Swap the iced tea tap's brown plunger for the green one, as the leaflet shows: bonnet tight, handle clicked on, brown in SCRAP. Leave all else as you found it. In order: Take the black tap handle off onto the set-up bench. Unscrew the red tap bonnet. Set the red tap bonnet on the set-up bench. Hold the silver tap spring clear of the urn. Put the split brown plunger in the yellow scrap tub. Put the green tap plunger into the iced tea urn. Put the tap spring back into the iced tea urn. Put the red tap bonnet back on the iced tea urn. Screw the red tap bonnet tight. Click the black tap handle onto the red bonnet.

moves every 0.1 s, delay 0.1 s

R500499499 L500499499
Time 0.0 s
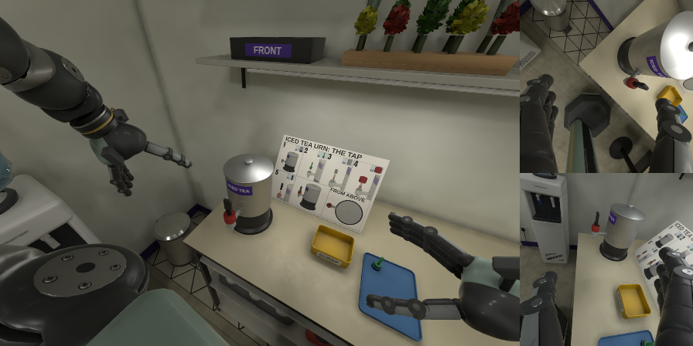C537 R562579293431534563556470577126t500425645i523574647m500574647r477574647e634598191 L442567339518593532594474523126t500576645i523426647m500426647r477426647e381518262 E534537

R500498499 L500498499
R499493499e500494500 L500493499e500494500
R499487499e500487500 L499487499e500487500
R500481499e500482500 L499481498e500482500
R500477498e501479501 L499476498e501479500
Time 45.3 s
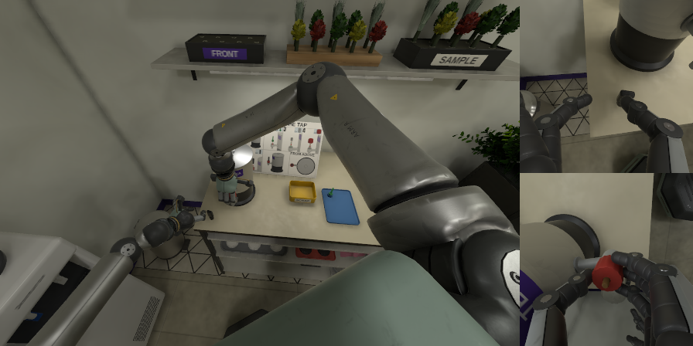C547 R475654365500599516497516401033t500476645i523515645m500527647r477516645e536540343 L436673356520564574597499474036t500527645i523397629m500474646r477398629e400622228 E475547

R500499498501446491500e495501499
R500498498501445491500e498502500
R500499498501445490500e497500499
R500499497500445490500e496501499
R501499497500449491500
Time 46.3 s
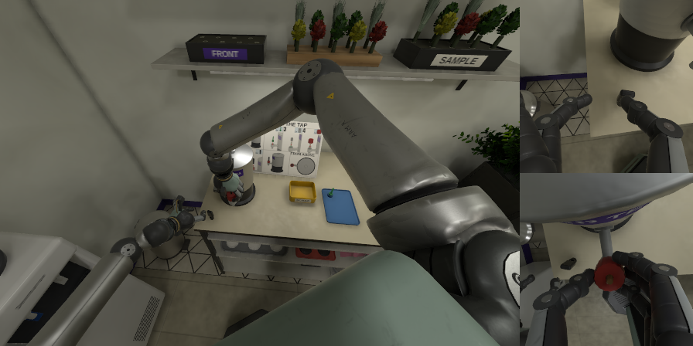C547 R474654364500599517600501494033t500478644i523516645m500529648r477516645e534538342 L436673356520564574597499474036t500527645i523397629m500474646r477398629e400622228 E475547

hold
R502498499500501500500t500507498m500489498
R502498499500502500500t500503499i500499500m500496499
R502498499500504500500t500499500i500501500m500501500r500501500
R502498499500507501500
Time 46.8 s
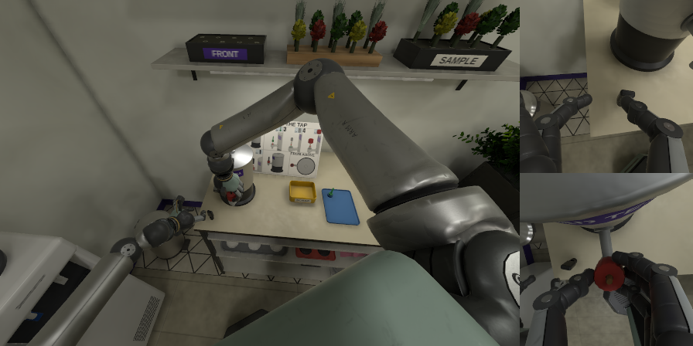C547 R474653364500598517600502493033t500478644i523516645m500529648r477516645e534538342 L436673356520564574597499474036t500527645i523397629m500474646r477398629e400622228 E475547

R503498499500512502500i500502500m500501500r500502500
R503499499500519503500t500500499i500502500m500501500r500502500
R503499499500533506500t500498500i500504500m500504500r500504500
R502499499501546508500t500494500i500511501m500506500r500509501
R502499500501552509500t500493500i500512501m500504499r500510501
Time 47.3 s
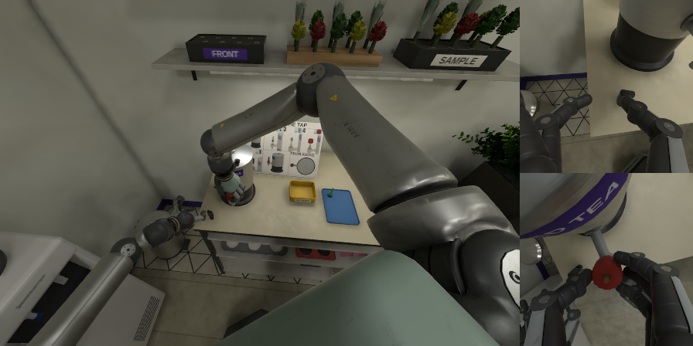C547 R475653364500599517592507461039t500474645i523518645m500530648r477519645e537541343 L436673356520564574597499474036t500527645i523397629m500474646r477398629e400622228 E475547

R502500500500553509500t500493500m500501499r500509501
R501500499500553509500t500497500m500498499
R500499499501553509500
R500499499501553509500t500501500m500497500e502512501
R501499499500553510500
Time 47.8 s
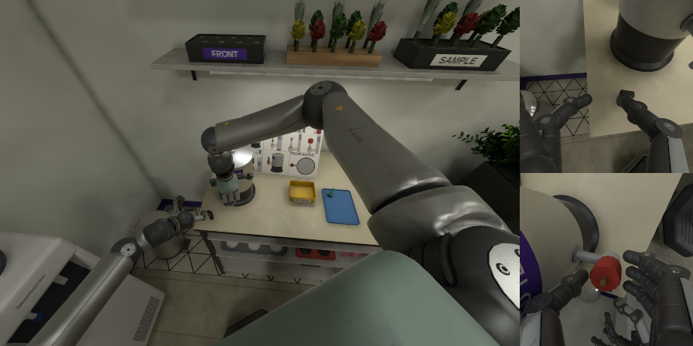C547 R475653364500598517515517403048t500467645i523530646m500533647r477529646e541550345 L436673356520564574597499474036t500527645i523397629m500474646r477398629e400622228 E475547

R501499499500553510500
R501500499500553509500
R501499499500553509500e499506500
R501499499501553509500e498501500
R500499499501553509500e496499500
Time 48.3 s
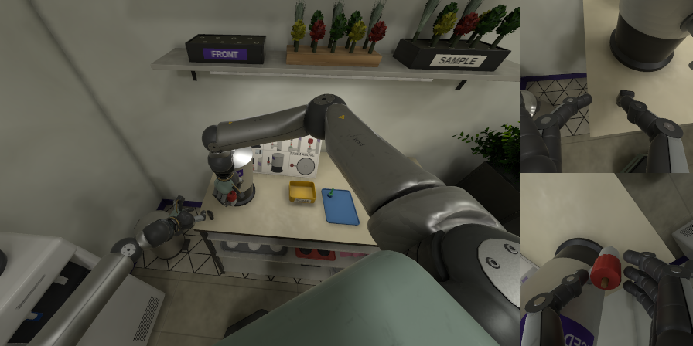C547 R475654364500599517424511436045t500468645i523530646m500531647r477530646e543556345 L436673356520564574597499474036t500527645i523397629m500474646r477398629e400622228 E475547

R500499498500553509500e497502500
R500498499500553510500e498499500 Le502497502
R502500499500553510500e499501500 Le503497502
R502499499501553509500e498499500 Le502498503
R501500499500550509500e498501500
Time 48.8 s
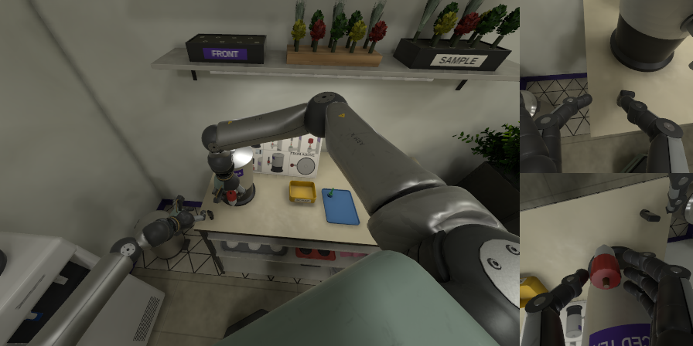C547 R475653364500598517408493539045t500468645i523530646m500531647r477530646e543555345 L436673356520564574597499474036t500527645i523397629m500474646r477398629e400623228 E475547

R500499499500531506500
R501499499500511502500
R501499499
hold
Rt500502500i500499501m500498500r500499500
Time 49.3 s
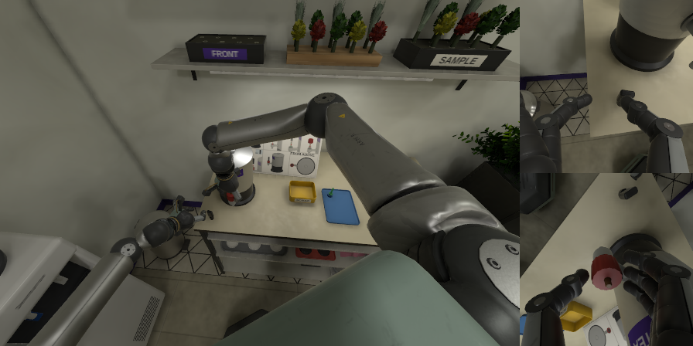C547 R475653364500598517430487571045t500468645i523530646m500531647r477530646e543555345 L436673356520564574597499474036t500527645i523397629m500474646r477398629e400622228 E475547

R501500498t500505500i500496501m500495500r500495500
R502501497t500508500i500492500m500495500
Rt500505500i500495500m500495500r500495500
R502499499500498500500t500505500i500494500m500499500r500495500
R502499499500493499500t500505500r500496500
R501499499500485497500t500502499i500499499m500497499r500499500
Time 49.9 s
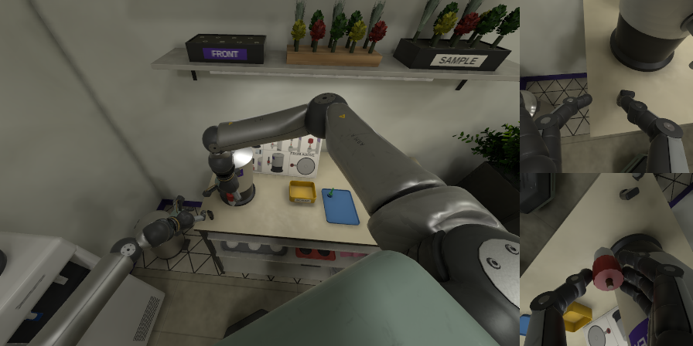C547 R475654364499598517429487569036t500474645i523524647m500527647r477524646e544555345 L436673356520564574597499474036t500527645i523397629m500474646r477398629e400622228 E475547

R501499499500469494500t500506498i500498499m500493498r500499499
R501499500500454492500t500511496i500496498m500490497r500496498e494488499
R501499500500447491500t500512496i500495499m500490498
R500498500500445491500t500512496i500495499m500489498r500496499e492485498
R500498500500445490500t500512496r500497500
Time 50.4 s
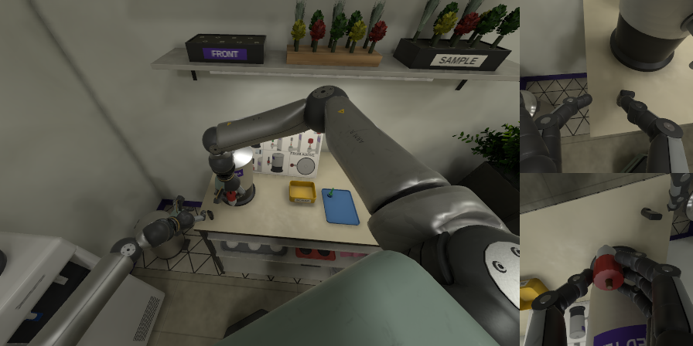C547 R476654364500598518400499502033t500477644i523518645m500527646r477519645e541549345 L436673356520564574597499474036t500527645i523397629m500474646r477398629e400622228 E475547

R500498500500445490500
R500499500500446490500t500513496i500498500r500498500e489485496
R499499499500446490500m500488498
R499498499500445490500
R499498499500445490500
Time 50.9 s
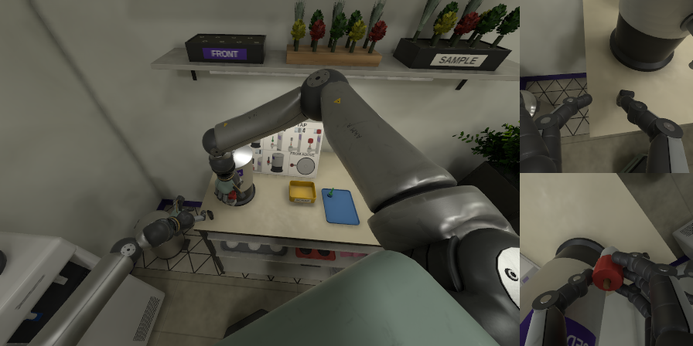C547 R475653364499598517439513422033t500476645i523515645m500527646r477516645e538542344 L436673356520564574597499474036t500527645i523397629m500474646r477398629e400622228 E475547

R499498499500445490500e492494497
R499498499501446490500e495501499
R499499498501446491500e495501499
R499499498501445491500e496500499
R500499498501445490500e498503500
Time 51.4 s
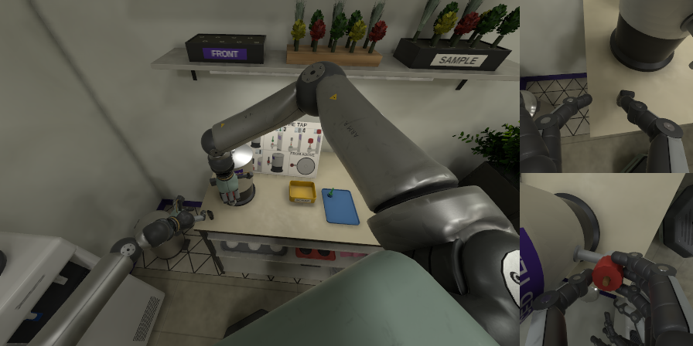C547 R475653365500599517537516408033t500476645i523515645m500527647r477516645e535539342 L436673356520564574597499474036t500527645i523397629m500474646r477398629e400622228 E475547

R500499497500446490500
R500499497500446491500e499501500
R501499497500449492500e501504501
R502499498500468495500i500497499m500485497r500498500
R502499498501488498500
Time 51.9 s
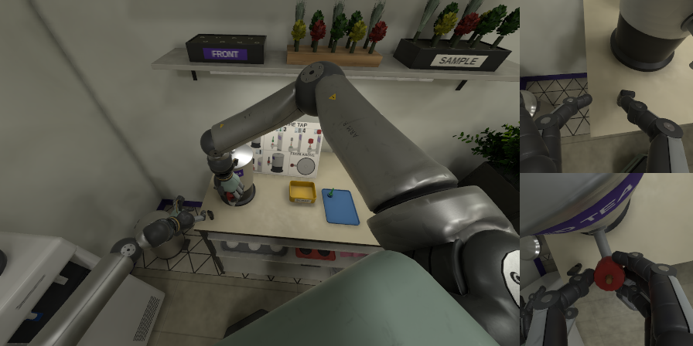C547 R474653364499599517599504483033t500478644i523516645m500529647r477516645e535539342 L436673356520564574597499474036t500527645i523397629m500474646r477398629e400622228 E475547

R502499498501498499500
hold
Rt500508498i500498499m500489497r500499500
R502499499500502500500t500503499i500499500m500496499r500499500
R502498499500503500500t500499500i500501500m500501500r500501500
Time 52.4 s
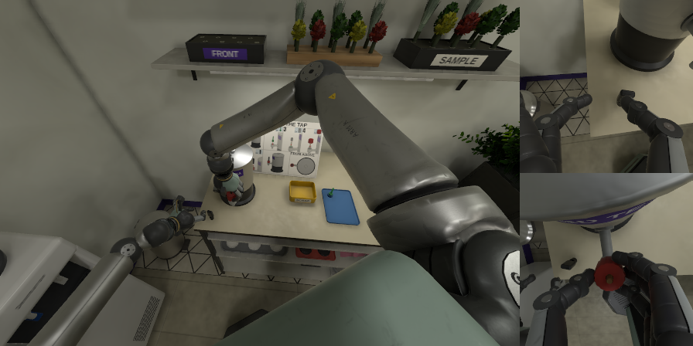C547 R474653364499598518600502494033t500478644i523516645m500528648r477516645e535539342 L436673356520564574597499474036t500527645i523397629m500474646r477398629e400622228 E475547

R502498499500504501500
R502498499500506501500i500501500m500501500r500501500
R503499499500512502500t500499500i500502500m500501500r500502500
R503499499500519503500t500498500i500504500m500503500r500504500
R503499499500532505500t500493499i500511500m500506499r500510500
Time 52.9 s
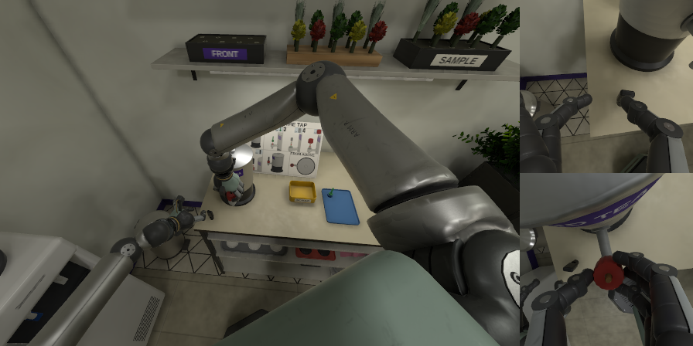C547 R475653364500599517598503483037t500475645i523517646m500530648r477517645e536540343 L436673356520564574597499474036t500527645i523397629m500474646r477398629e400622228 E475547

R502499500501544508500t500492500i500514501m500504499r500511501
R501500500501550509500t500492500i500510501m500501499r500509501
R501500499500551509500t500497500m500498499
R501499499500551509500i500501500m500497499
R501499499500550509500t500501500m500497500r500502500
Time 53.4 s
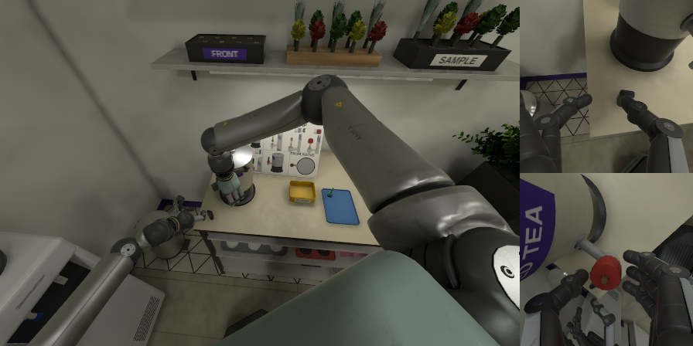C547 R475653364500598517556515418049t500467645i523530647m500534647r477529646e540547344 L436673356520564574597499474036t500527645i523397629m500474646r477398629e400622228 E475547

R500499499500550509500
R501499499500551508500e501511501
R501499499500550508500
R500499499500550508500e499509500
R501500499497551507500e498504499
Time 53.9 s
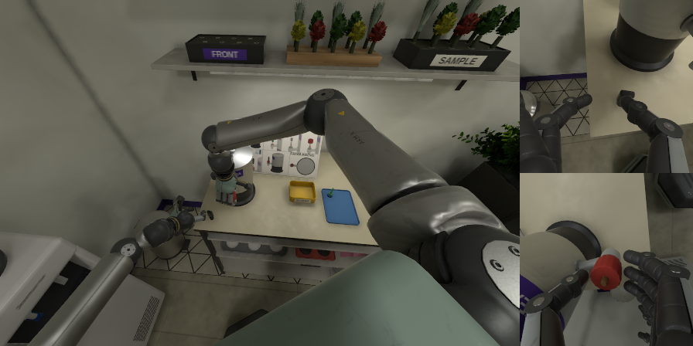C547 R475653364500599517464516408046t500467645i523530646m500531647r477531646e543554345 L436673356520564574597499474036t500527645i523397629m500474646r477398629e400622228 E475547

R500499500494551507500e497501499
R500499501493551506500e495499500
R501499500493551504500e493496499
R501499499493551503500e493494499
R501499500494551502500e495499499
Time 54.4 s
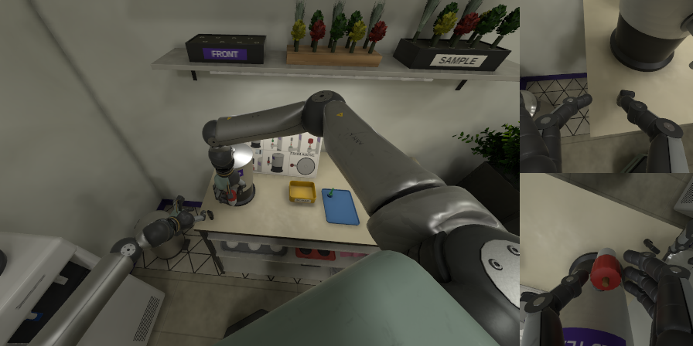C547 R475653364501600506403502477046t500468645i523530646m500531647r477531646e541554345 L436673356520564574597499474036t500527645i523397629m500474646r477398629e400622228 E475547

R501499500497552501500e496501500
R501499499499548500500
R500498499500529500500
hold
hold
